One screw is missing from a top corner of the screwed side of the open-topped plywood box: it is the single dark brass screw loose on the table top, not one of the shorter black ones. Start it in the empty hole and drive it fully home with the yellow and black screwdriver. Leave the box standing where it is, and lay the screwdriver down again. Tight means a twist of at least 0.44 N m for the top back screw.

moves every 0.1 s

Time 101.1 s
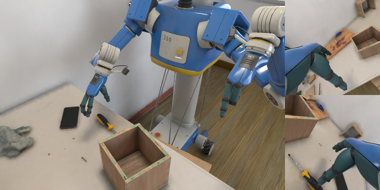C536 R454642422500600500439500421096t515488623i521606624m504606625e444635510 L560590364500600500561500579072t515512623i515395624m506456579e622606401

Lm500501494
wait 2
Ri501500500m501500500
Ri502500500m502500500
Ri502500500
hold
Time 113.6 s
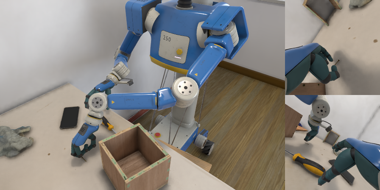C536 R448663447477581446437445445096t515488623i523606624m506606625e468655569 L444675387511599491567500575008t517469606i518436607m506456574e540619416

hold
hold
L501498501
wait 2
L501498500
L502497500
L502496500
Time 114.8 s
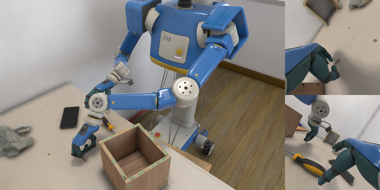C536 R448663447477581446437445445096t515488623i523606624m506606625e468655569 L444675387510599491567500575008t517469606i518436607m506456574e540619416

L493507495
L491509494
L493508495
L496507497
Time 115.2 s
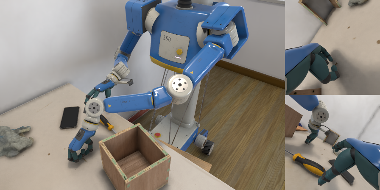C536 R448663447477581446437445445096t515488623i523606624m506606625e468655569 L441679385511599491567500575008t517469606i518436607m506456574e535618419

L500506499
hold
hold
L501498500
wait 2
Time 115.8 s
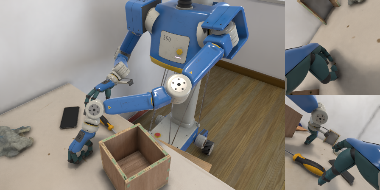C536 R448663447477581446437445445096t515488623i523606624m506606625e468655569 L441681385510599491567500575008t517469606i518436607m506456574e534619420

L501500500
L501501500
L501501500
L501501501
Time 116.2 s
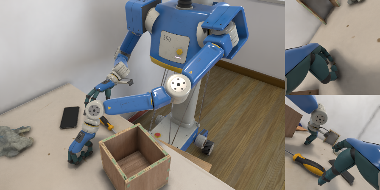C536 R448663447477581446437445445096t515488623i523606624m506606625e468655569 L440681385510599491567500575008t517469606i518436607m506456574e534619421

hold
Li500500501
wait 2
Lt500496501i500504501
hold
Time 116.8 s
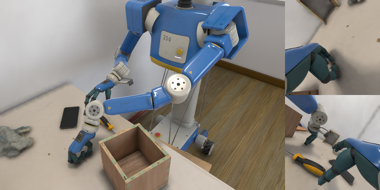C536 R448663447477581446437445445096t515488623i523606624m506606625e468655569 L440681385510599491567500575005t517467607i518438608m506456574e534619421

Lt500496500i500505500
Li500505500
Li500505500
Lt500503500i500505500
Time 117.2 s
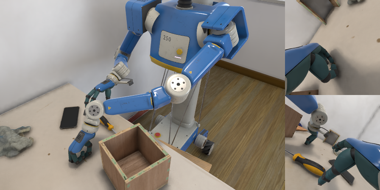C536 R448663447477581446437445445096t515488623i523606624m506606625e468655569 L440681385510599491567500575000t517465606i519443608m506456574e534619421

Li500505500
Li500505500
Lt501500500i500501500
Lt500496499i500501499m500500499
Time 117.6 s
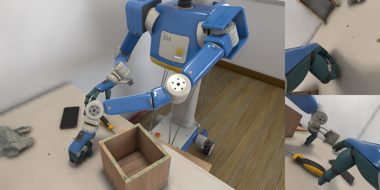C536 R448663447477581446437445445096t515488623i523606624m506606625e468655569 L440681385510599491567500575000t518467606i519447607m506456574e534619421

Lt501494498i501503498m500500497
Lt501494497i501504498
Lt501495498i501504499m500500497
Lm500500497
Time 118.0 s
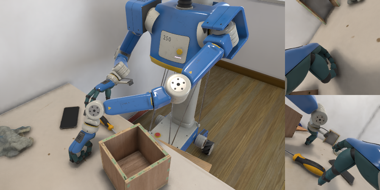C536 R448663447477581446437445445096t515488623i523606624m506606625e468655569 L440682385510599491567500575000t518463605i520448606m506456570e534619421

Li500504499m500500497
Lt500495498m500500497
Li500504498m500500497
Lm500500497
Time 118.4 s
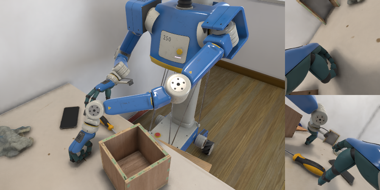C536 R448663447477581446437445445096t515488623i523606624m506606625e468655569 L440682385510599491567500575000t518463606i519449607m506456566e534619421

hold
L501499500m500499497
L501496500
L501492500
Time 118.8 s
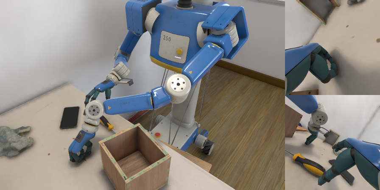C536 R448663447477581446437445445096t515488623i523606624m506606625e468655569 L440681385510599491567500575000t518463606i519449607m506455563e534619421

L501489500t500497499i500503499
L501488500t500498499i500502499m500500501
L502488499m500501502e500493495
L502487500m500501503
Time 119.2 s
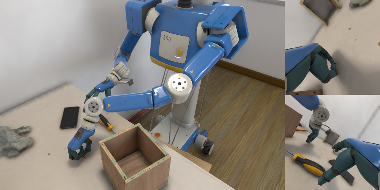C536 R448663447477581446437445445096t515488623i523606624m506606625e468655569 L440677385510599491567500575000t518463606i519449607m506456564e535617419

L506485502500501500500t500497499
L511482504500503500500
L518474504500505500500
L522468506501507501500
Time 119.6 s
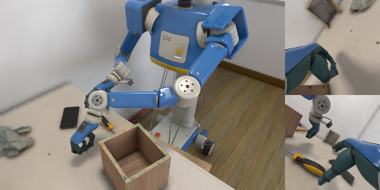C536 R448663447477581446437446445096t515488623i523606624m506606625e468654569 L445668386510599490570500571000t518463606i519448607m506456566e541617413

L524465507501508501500i501503499m500500501
L524466507501508500500t501497498i501504498
L522467505501507500500t501496498m500499499
L519471501501505500500t500495497i500505497m500499498
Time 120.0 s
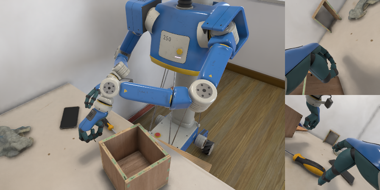C536 R448663447477581446437445445096t515488623i523606624m506606625e468654569 L454655389507599490578501563000t518463606i520449607m506456565e552615405

L517476496500503500500m500499498e515489487
L513481492500502500500m500500498e512490490
L510485491t501497499i501503499
L507489492i500502499m500500501
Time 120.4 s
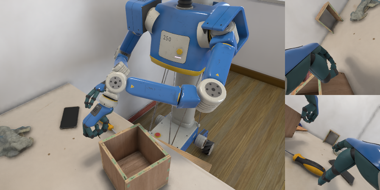C536 R448663447477581446437445445096t515488623i523606624m506606625e468654569 L459648385507599490579501561000t518463607i519449607m506455563e558612401

L505493495m500500502
Lm500501503
hold
hold
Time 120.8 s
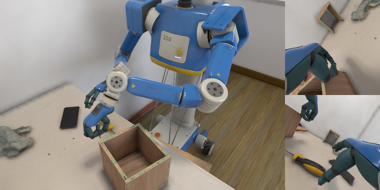C536 R448663447477581446437445445096t515488623i523606624m506606625e468654569 L460647384507599490579500561000t518463607i519449607m506456566e559611400

L499499494505500504500
L497499488510500507500
L500499486508500506500
L503499490504500503500
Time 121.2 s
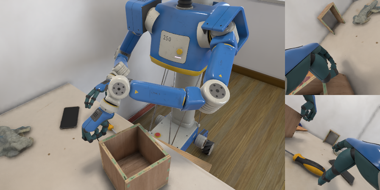C536 R448663447477581446437445445096t515488623i523606624m506606625e468654569 L459648381501600500579500561000t518463607i519449607m506456566e560612400

L504499495
hold
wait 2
L501498500
L502498499
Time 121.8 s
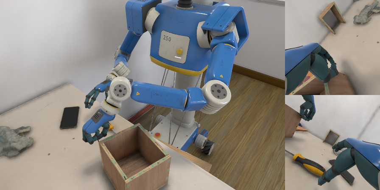C536 R448663447477581446437445445096t515488623i523606624m506606625e468654569 L459648380500600500579500561000t518463607i519449607m506456566e561613400

L503498498
L503498498
L503498498
L503499498
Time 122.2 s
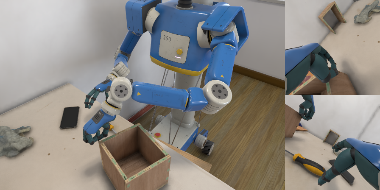C536 R448663447477581446437445445096t515488623i523606624m506606625e468654569 L460647379500600500579500561000t518463607i519449607m506456566e562612399

L502499498
hold
hold
hold
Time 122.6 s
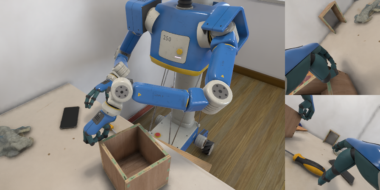C536 R448663447477581446437445445096t515488623i523606624m506606625e468654569 L460648378500600500579500561000t518463607i519449607m506456566e562612399

L501498501496500498500
L500498502493500495500
L500498502491501494500
L500498502491500494500
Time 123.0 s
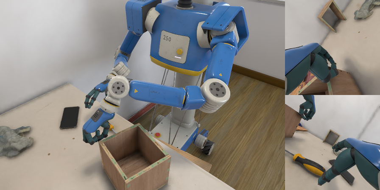C536 R448663447477581446437445445096t515488623i523606624m506606625e468654569 L460648378507599491579500561000t518463607i519449607m506456566e560611400

L501498501494500496500
hold
hold
hold
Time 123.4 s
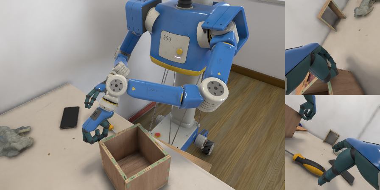C536 R448663447477581446437445445096t515488623i523606624m506606625e468654569 L460647378509599487579501561000t518463607i519449607m506456566e559610400

L502499499
L502500499
L503500498
L503499498
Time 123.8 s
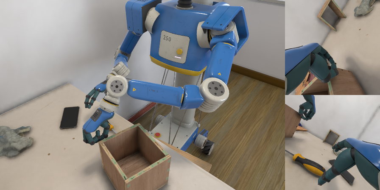C536 R448663447477581446437445445096t515488623i523606624m506606625e468654569 L461648377509599487579501561000t518463607i519449607m506456566e559610400

L503498498
L503498498
L503499498
L502499498
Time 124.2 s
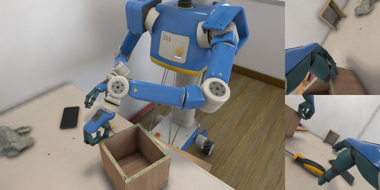C536 R448663447477581446437445445096t515488623i523606624m506606625e468654569 L462648376509599487579501561000t518463607i519449607m506456566e560610399

L502499499
Lt499496498i500503499
Lt499497498
Lt499496498i501503499
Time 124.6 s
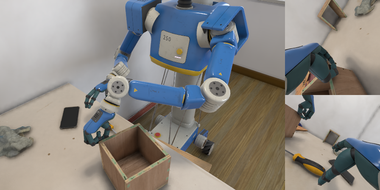C536 R448663447477581446437445445096t515488623i523606624m506606625e468654569 L462648376509599487579501561000t518463607i519449607m506456566e560610399

Li501504498m500499499
R501499499501500499500t500511501i500485501m500488500 Lt500498499i500502499
R502500498502500498500 L501499500t501500500i499500500m500501500
R503500497503500497500t500514501i501488500m500488500 Lt500502500i499498500m500501501
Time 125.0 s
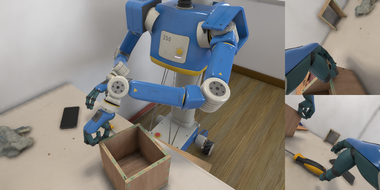C536 R448663446479582447436448444080t515498624i523591626m506596625e468654568 L462648376509599487579500561000t518463607i519449607m506456566e560610399

R503500496504500496500t500512500i501489500m500488500 L501499501t500505500i499495500
R503499496504500496500t500512500i500489500m500488500 Lt500509500i499489500m500500502
R502500497503500496500t500511500i500495500m500489500 Lt500504500m500500502
R502500497503500497500t500504500i500496500m501495500 L500494501t499507500i498488501m500500502
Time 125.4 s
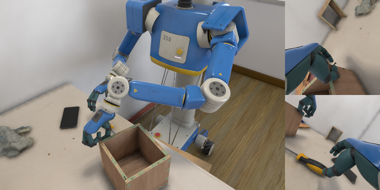C536 R449664445484586451433454442054t515512625i524581626m506582625e465655564 L462648376509599487579500561007t518470607i518438607m506457568e560610399

R502500497503501497500t500503500m501497500 L500486502t499506501i499491500m500500506
R503500496503500496500t500503500i500497500m500498500 L499478502502500502500t499505500i499494500
R503500496503500496500t501514498i499492499m500492498 L498475502507500505500
R502500497504500496500t500504500i500498500m500497500 L497476501511501508500
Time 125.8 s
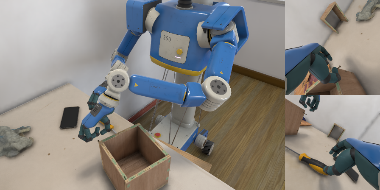C536 R450665443488589456430461440040t516520624i523575625m507576624e464655561 L460640377505600493579500561017t517475607i517431608m506457573e560608399

R502501497504500496500t500497500i500502500m500502500 L497483500514501510500m500500501
R502501497503500496500m500504501 L497489500516501511500
R502501496503500497500 L497493500516501512500
R502500496503500497500i500501500 L496494501516501512500e506507500
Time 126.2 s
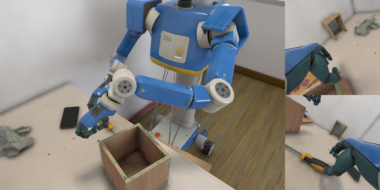C536 R451666442493591460429467438049t515515624i524579625m507579625e462655557 L458636378489598515580500559017t517475607i517431608m506457574e562610398

R503500497503500496500 L496495501516500511500
R502500497503500496500 L496494501516500511500
R502499497503500496500 L496495501516501512500
R502500497504500496500 L496496500516501512500
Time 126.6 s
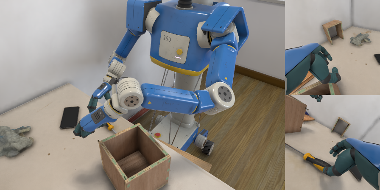C536 R452666441498593464427474437050t515514624i524579625m507579625e461655553 L455634379474589537581499559017t517475607i517431608m506457574e564614399

R502501497504500496500 L496496501516501512500
R502501496503500497500 L496497502516501511500
R502500497503500497500 L496496501515500511500
R502500497503500496500 L495496502516500512500
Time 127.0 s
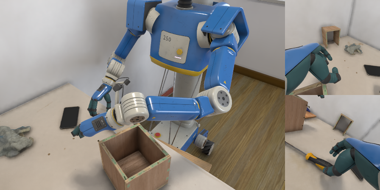C536 R452667439503595469426481436050t515514624i524579625m507579625e460655549 L453632380461573556582499558017t517475607i517431608m506457574e564619402

R502500497503501496500 L495496502515501512500
R502501497504501496500 L495498502516501512500
R502500496504500496500 L495497501516501511500
R502500497 L497498502513501509500
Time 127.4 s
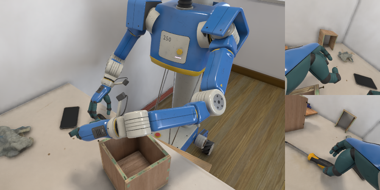C536 R453668438509596474424489435050t515514624i524579625m507579625e459655545 L450630381452552571583500556017t517475607i517431608m506457574e561624405

R501500499501500499500 L499498502
R501499501
Re496498500
R501498501
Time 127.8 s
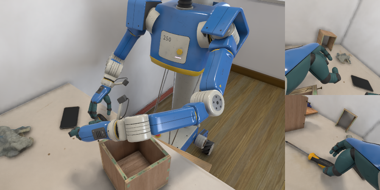C536 R453668438509596474424490435050t515514624i524579625m507579625e459655544 L450630381451548572583500556017t517475607i517431608m506457574e560625406

hold
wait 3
R501498500
hold
hold
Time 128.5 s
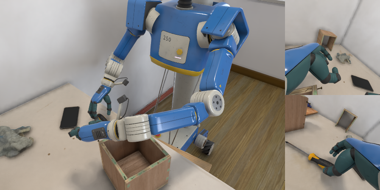C536 R453668438509596474424490435050t515514624i524579625m507579625e458655544 L450630381451549572583500556017t517475607i517431608m506457574e560625406

hold
Lt500501501i500499502m500500501
Lt501506509i500491511m499499512
Lt500518516i501478517m498486534
Lt500529515i504470513m499463546
Lt501528507i505478505m501443536
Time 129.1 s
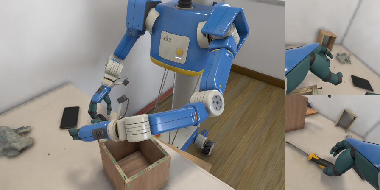C536 R453668438509596474424490435050t515514624i524579625m507579625e458655544 L450630381451549572583500556053t517493623i518407625m505443610e560625406

Lt498518500i506491500m502458517
Lt498508499i504495499m502473502
Lt498504499m501488499
hold
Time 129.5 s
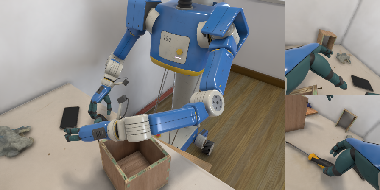C536 R453668438509596474424490435050t515514624i524579625m507579625e458655544 L450630381451549572583500556096t516512623i524395624m507396626e560625406

Lm500497499e502496497
Le508489490
Le512482486
L501498500e512479485
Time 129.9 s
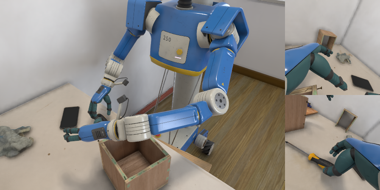C536 R453668438509596474424490435050t515514624i524579625m507579625e458655544 L450630381451549572583500556096t515513623i524394624m507393625e563621403

Le510478486
Le509477487
Le507477489
Le505476490
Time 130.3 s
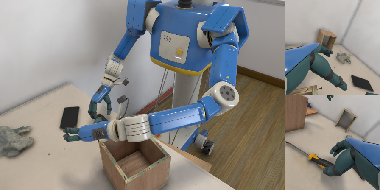C536 R453668438509596474424490435050t515514624i524579625m507579625e458654544 L450630381451549572583500556096t515513623i524394624m507393625e568612397

Le503478492
Le502480494
Le500478494
Le499479495
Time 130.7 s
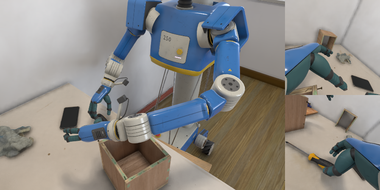C536 R453668438509596474424490435050t515514624i524579625m507579625e458654544 L450630381451549572583500556096t515513623i524394624m507393625e569603394

hold
hold
hold
R500507500 Lt500492501i500511501m500509500
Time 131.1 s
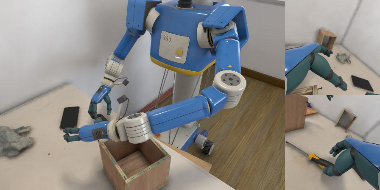C536 R453668437509596474424490435050t515514624i524579625m507579625e458655544 L450630381451549572583500556096t515512623i524395624m507394625e569599393

R500515501 Lt500488501i500515501m500512500
R500518501 Lt500485501i500513500m500512500
R500514501499499500500 Lt500487500i500511500m500512500
R501508501 Lt500487500i500512500m500512500
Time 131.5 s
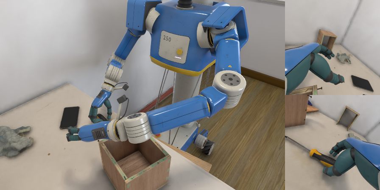C536 R453675438509596474425489435050t515514624i524579625m507579625e460656547 L450630381451549572583500556068t516495624i524413625m507410625e569599393

Lt500487500i500512500m500512500
Lt500488500i500512500m500512500
L501499501t500490500i500511500m500512500
Lt500491500i500505500m500511500
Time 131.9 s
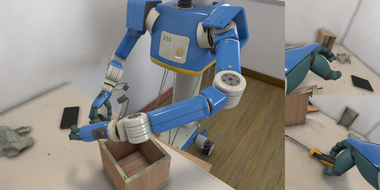C536 R453675438509596474425489435050t515514624i524579625m507579625e460656547 L450630381451549572583500556039t515481624i524428625m507426625e569600393

Lt500498500i500504500m500505500
Rt500505500i500495500m500495500 Lt500497500m500503500
Lt500500499i500501500
Rt500505500i500495500m500495500 Lt500495499i500503499m500503499
